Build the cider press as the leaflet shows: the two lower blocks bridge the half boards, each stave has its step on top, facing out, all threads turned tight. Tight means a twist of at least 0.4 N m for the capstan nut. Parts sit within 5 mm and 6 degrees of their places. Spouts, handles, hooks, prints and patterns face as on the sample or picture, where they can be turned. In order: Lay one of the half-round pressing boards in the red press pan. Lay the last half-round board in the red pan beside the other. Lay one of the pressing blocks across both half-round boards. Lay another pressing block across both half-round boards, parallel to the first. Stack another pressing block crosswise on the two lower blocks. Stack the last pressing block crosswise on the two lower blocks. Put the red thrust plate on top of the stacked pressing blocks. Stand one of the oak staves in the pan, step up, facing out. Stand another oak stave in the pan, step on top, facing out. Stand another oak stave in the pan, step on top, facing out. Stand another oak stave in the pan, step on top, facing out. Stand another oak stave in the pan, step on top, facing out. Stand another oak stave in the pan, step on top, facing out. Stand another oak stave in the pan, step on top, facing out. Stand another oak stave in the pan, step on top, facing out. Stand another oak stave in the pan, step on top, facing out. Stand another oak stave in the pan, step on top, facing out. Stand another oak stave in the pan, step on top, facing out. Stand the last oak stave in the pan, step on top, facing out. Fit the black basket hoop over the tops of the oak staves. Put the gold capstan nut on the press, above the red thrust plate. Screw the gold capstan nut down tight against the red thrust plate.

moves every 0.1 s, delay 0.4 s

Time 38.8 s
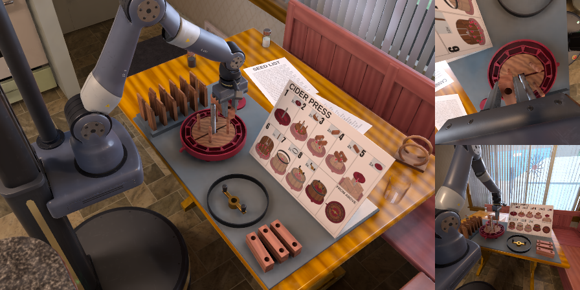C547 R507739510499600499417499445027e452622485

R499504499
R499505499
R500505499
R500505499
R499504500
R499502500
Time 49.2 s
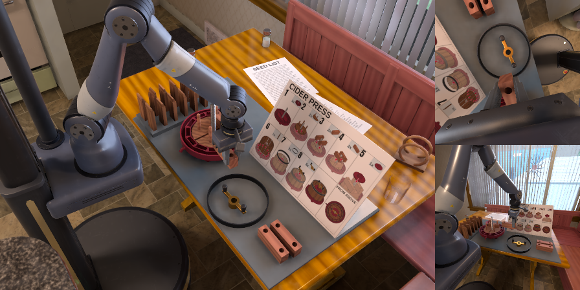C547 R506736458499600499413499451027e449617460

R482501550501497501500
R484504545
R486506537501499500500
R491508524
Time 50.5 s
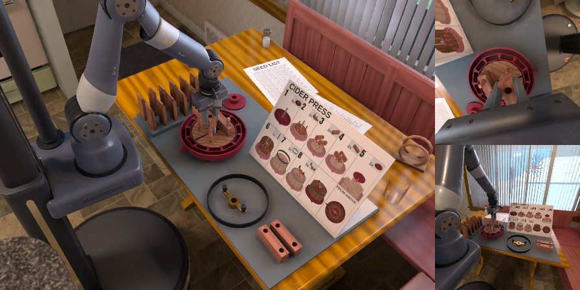C547 R491738500500600499417499445027e441615479

hold
R499499499
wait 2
R500502499
R500504499
R499505499
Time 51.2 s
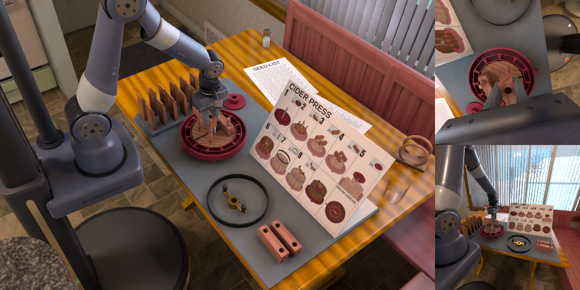C547 R491739500500600499417499445027e442615479

R499505499
R500505500
R500505500
hold
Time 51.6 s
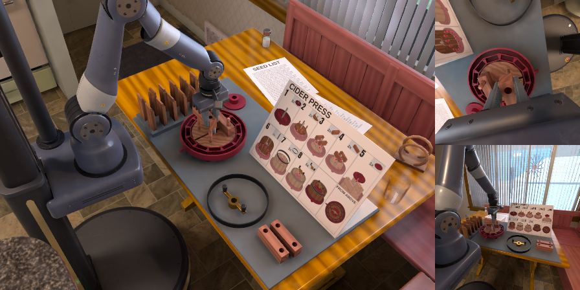C547 R491740500500600499417499445027e442616479

hold
hold
R500508499500501500500
R500517499
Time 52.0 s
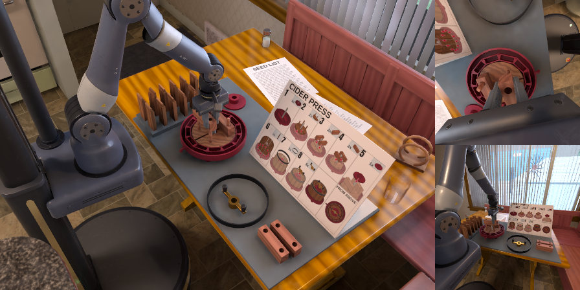C547 R491742500500600499417499445027e444617480

R500524500
R500527500
R499526499
R499521499
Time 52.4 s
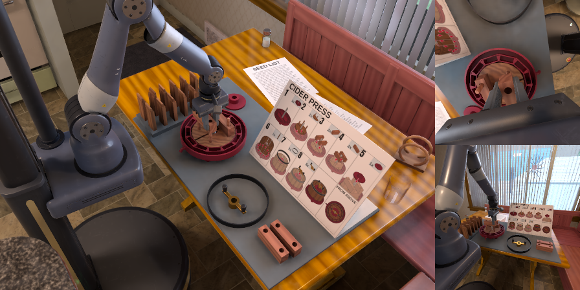C547 R491745499500600499416499445027e445617480

R499513500
R500506500
R500502499
hold
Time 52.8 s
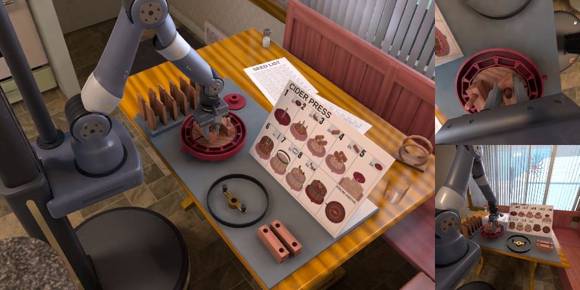C547 R491756499499600499416499445027e453623484

hold
hold
R499500500500500500515
hold
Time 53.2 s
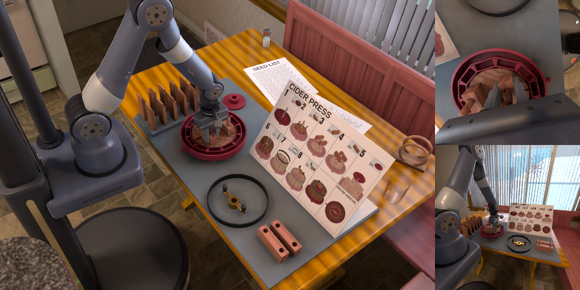C547 R491759500499600499416499445027e456625485

hold
hold
hold
hold
R500492499500500500493
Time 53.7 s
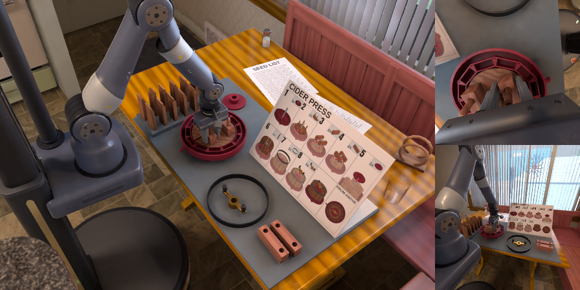C547 R491759500499600500416499445042e456625485

R500484499
R500480499
R501480497
R506485487
R512492474
R518497462
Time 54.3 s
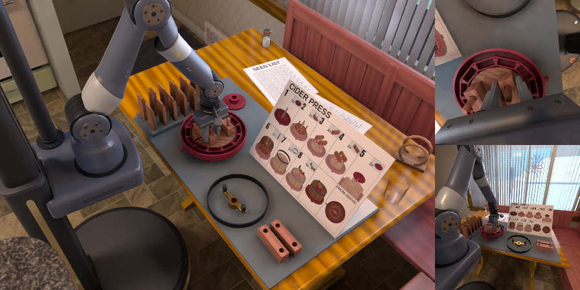C547 R491756500499600499416499445035e454623484

R522499454
R523500450
R524500449
R524501450
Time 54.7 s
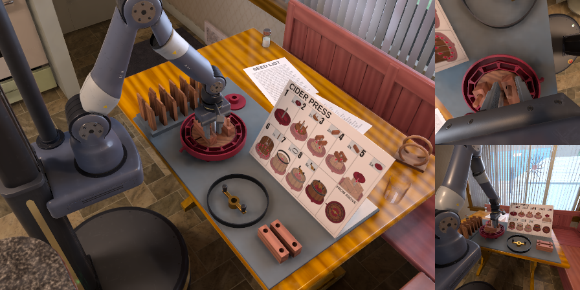C547 R493750494499600499416499445035e451620479

R525502450
R524502450
R524502449
R524502450
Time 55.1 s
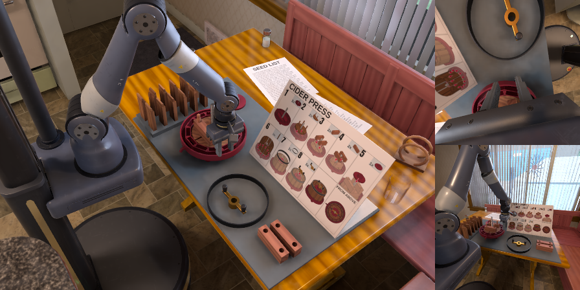C547 R503749473499600500416499445035e456622468

R524503450499501500500
R524504451
R524505451
R524506450
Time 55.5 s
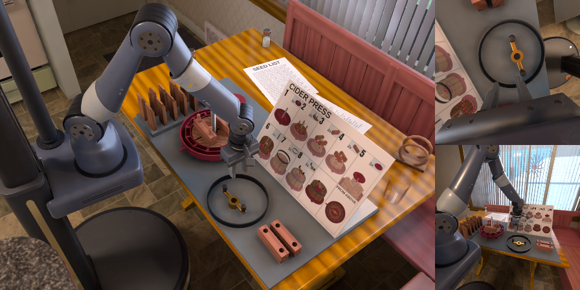C547 R514750451499600500416499445035e462626457

R523506451
R524507451
R524509452
R521512457
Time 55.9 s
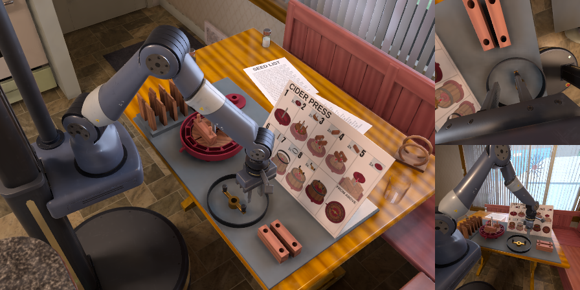C547 R525752430499600500416499446035e468634446

R517513465
R510513477
R505511489500500499500
R501506497
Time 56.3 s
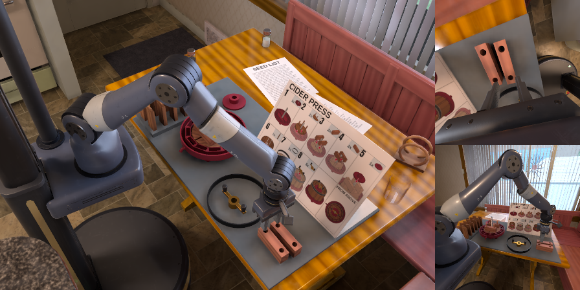C547 R535756408499600500416499446035e475645434

R500501500
hold
hold
hold
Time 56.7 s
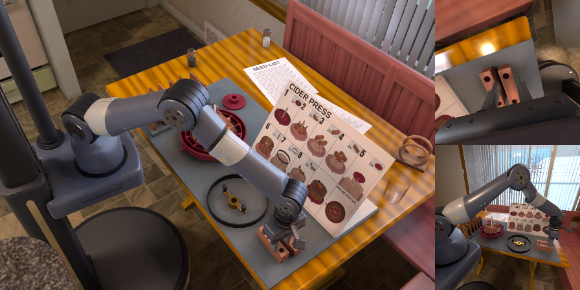C547 R540762397499600500416499446035e478655428

hold
R499499502
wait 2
R499499500
hold
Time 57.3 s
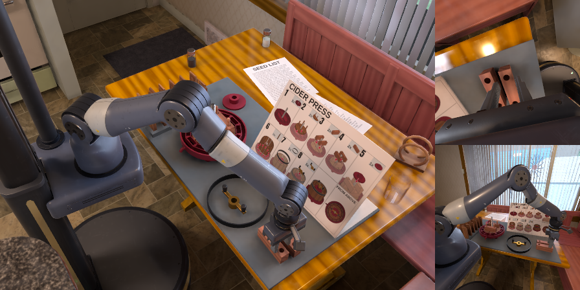C547 R541762397499600500416499446035e479656428

hold
R498502500
R498506500
R498510500
R499512500
R499513501
R499512501
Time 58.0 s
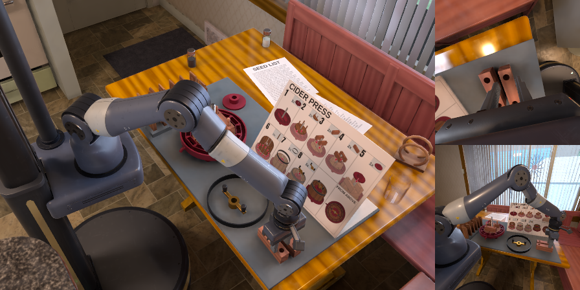C547 R540763397499600500416499446035e479655428

R499509501
R500505500
hold
hold
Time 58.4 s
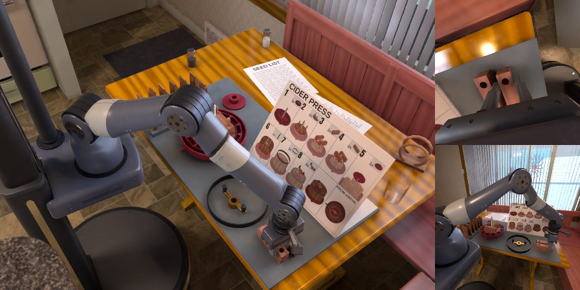C547 R540768397499600500416499446035e480658427

hold
R499499500500500500483
hold
hold
hold
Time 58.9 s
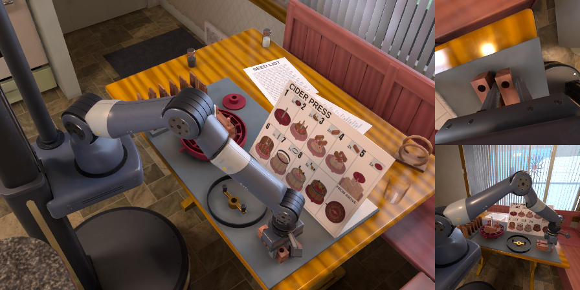C547 R540771397499600500416499446035e481660427

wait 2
R499492501
R499484502
R497471507
R494463514
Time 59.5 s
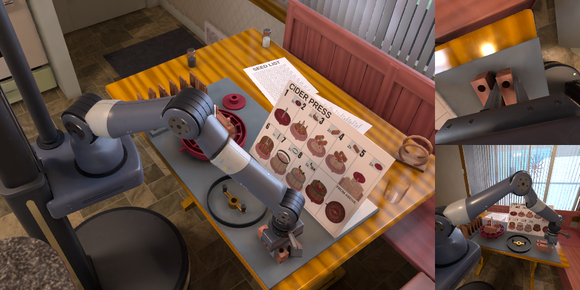C547 R540771397499600500416499446027e481660427

R491457522
R487459529500499500500
R485463535500495500500
R484466539500489501500
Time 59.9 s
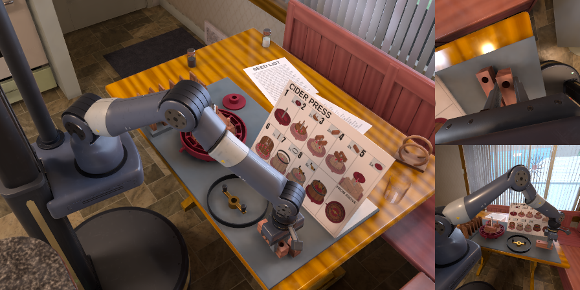C547 R540762399499600500416500446027e479656428

R484471542500484501500
R483474543501481500500
R482476545501479500500
R482479545500478501500
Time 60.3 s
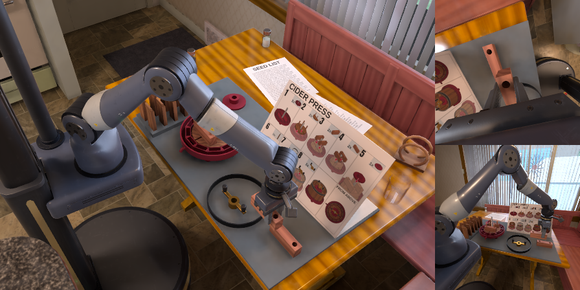C547 R534745413500600499419499442027e471640437

R482481546500478501500
R481483547501478500500
R481485547501479500500
R481486548500479500500
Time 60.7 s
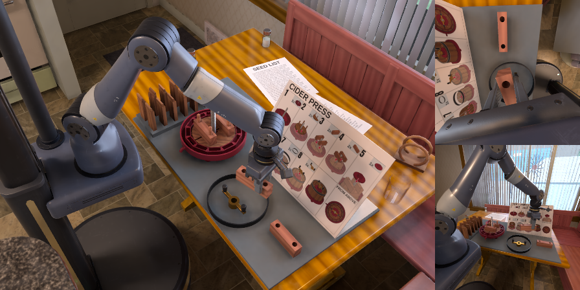C547 R527734432500600500439499421027e462628448

R482487548500479501500
R482488549501478501500
R482490548501478500500
R482492548501479500500
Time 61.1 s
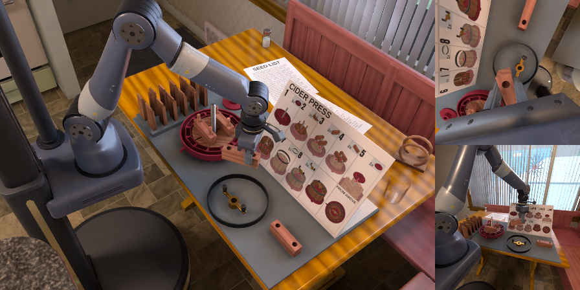C547 R519727452500600499468499405027e453620458

R481492549500479500500
R482493549500479500500
R482494549501479500500
R482496549501479501500
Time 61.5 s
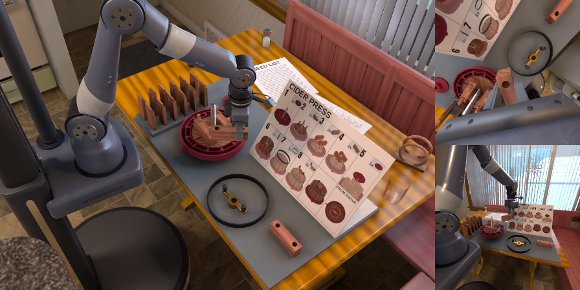C547 R512723473500600499501499400027e445615466

R482497549500480501500
R483498549500482500500
R484500545501487500500
R486504539501493500500
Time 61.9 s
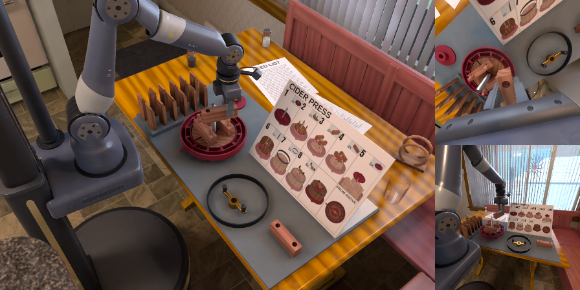C547 R503720498500600499536499407027e438613475

R488515532501497500500
R491526526
R494533516
R497534507
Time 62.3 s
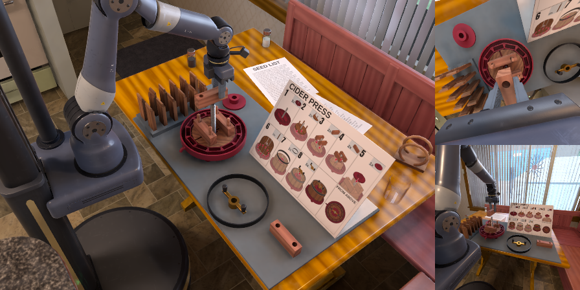C547 R497720515500600499554499416027e437614480

R499526502
R500516500
R500506499
R499501498
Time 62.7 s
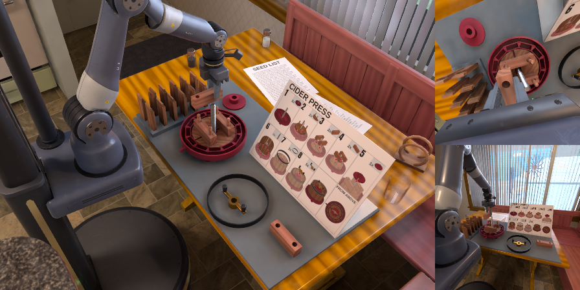C547 R494734526500600499555500417027e443619490

hold
R500499499
hold
R500502499500499500500
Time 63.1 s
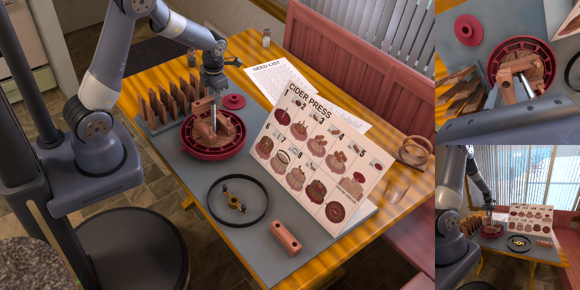C547 R494739526500600500555500416027e445620491

R499504498
R499505498500499500500
R500505499
R500505500
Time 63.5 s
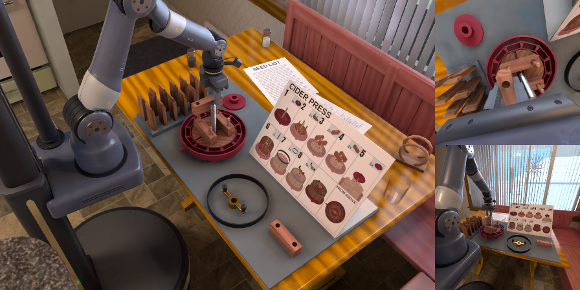C547 R494739526500600500555500417027e445620491

R499504500
R499502499
hold
hold
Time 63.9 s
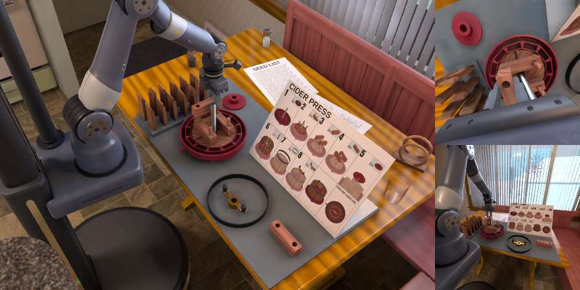C547 R494741525500600500556500417027e446621492

hold
hold
hold
R500500498
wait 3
R500508500
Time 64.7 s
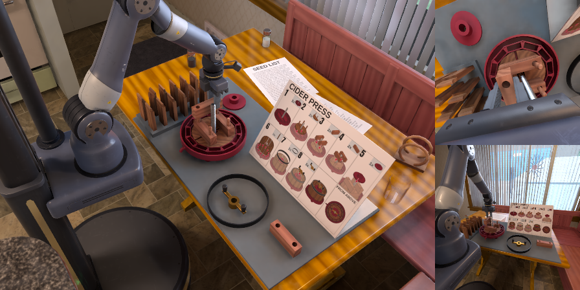C547 R494742525500600500556500417027e447622492

R500517500
R499516499
R499510499
R499504499
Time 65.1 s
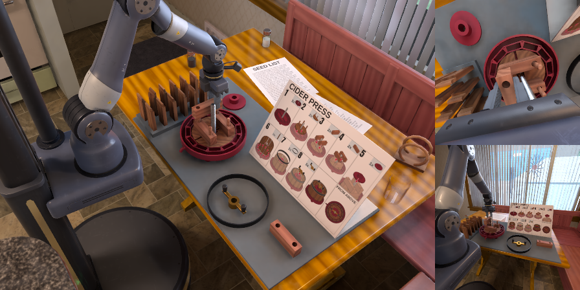C547 R494743525500600500556500417027e447622492

hold
R500499499500500500500
hold
R500500499500500500515
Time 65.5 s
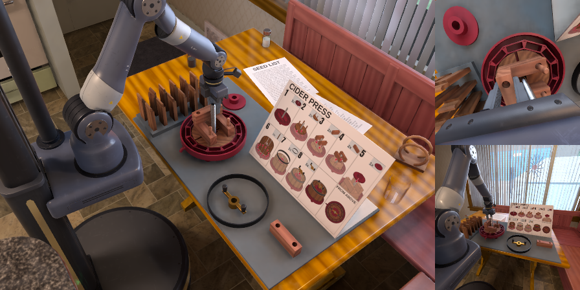C547 R494749525500600500556500417027e450625495

hold
hold
hold
hold
hold
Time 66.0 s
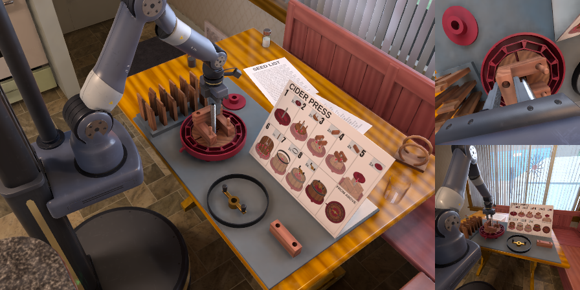C547 R494749525500600499556500417033e450625495

R499492499
R500482498500500501500
R502469494
R506459488500499500500
R511458477500496500500
R516464466500493500500
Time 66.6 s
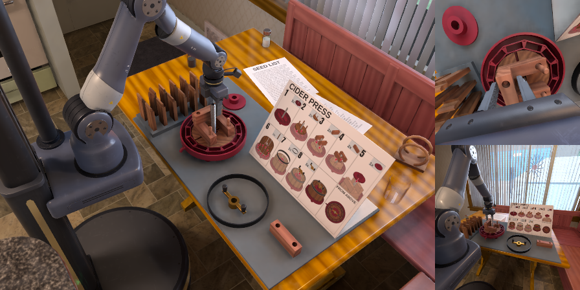C547 R494748525500600499556500417042e450624495

R519478458500487500500
R521489453500481500500
R523497451500479500500
R523500450499478500500
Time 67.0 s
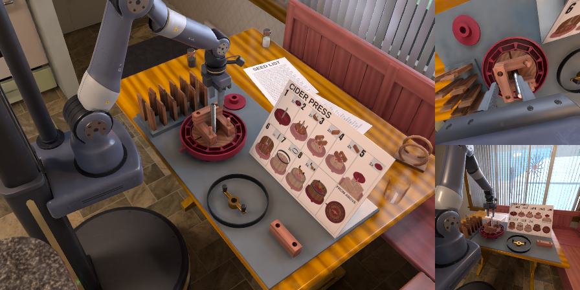C547 R496732520499600499558500419042e443618487

R523503449499478500500
R523504449500478500500
R522506449500478499500
R522507450499478499500
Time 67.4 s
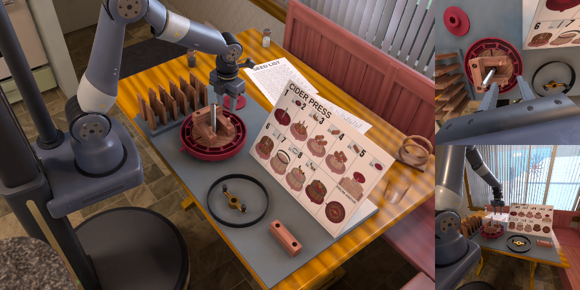C547 R505726501499600500576501436042e444616477

R521508451499478500500
R522509450500478500500
R521511451500478499500
R520513451499477499500
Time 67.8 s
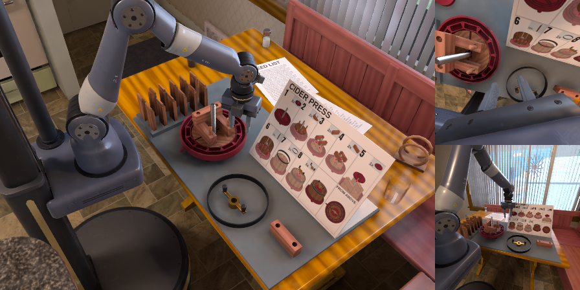C547 R515728478499600500593501464042e450618469

R520515451499477499500
R520517452500478500500
R519520452500478500500
R517523455499478499500
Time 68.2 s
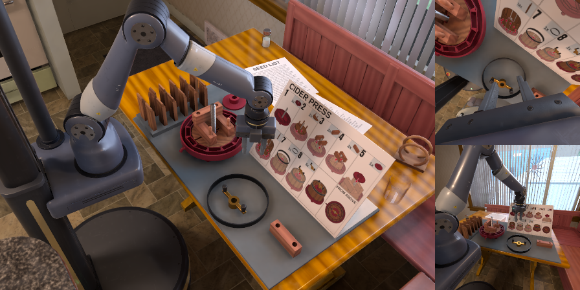C547 R524732457499600500600501496042e458623460

R516528457499479499500
R515531461500481500500
R512534469500487500500
R508534479500493499500
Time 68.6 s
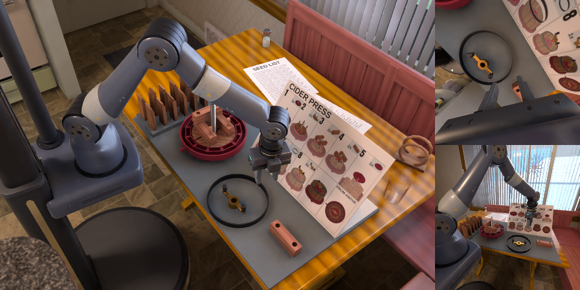C547 R534741433499600500594501534042e469634447

R503527490
R501516497
R500507500
hold
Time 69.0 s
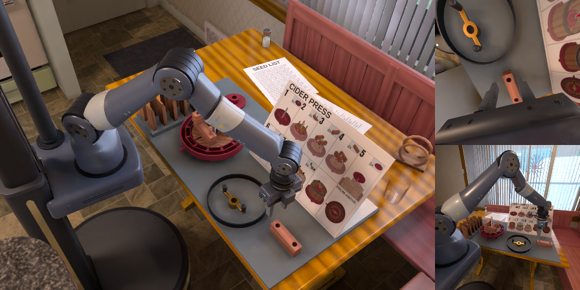C547 R539753419498600500584501554042e476644440

hold
hold
hold
R499499501
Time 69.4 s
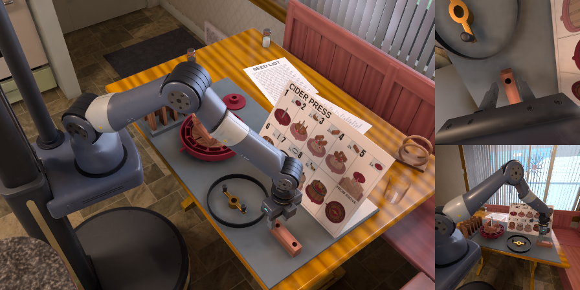C547 R541762416499600500583501556042e479650438

hold
R499499501
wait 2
R499506501
R499512502
R499516501
R499516500
